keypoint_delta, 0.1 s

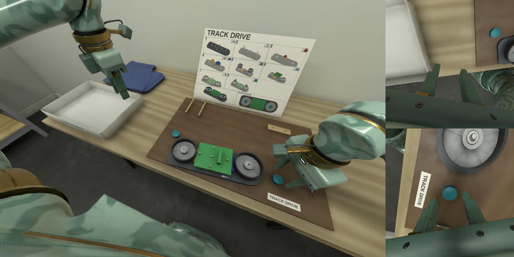R 262 368 127, -1 100 0, -18 -1 98, 44. L -218 234 333, 0 100 0, 72 0 -69, 35. Base. Camera 425, 0 78 63, 100 0 0

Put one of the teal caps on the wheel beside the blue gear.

R500513499501499501501499501 L500500500 B500500500
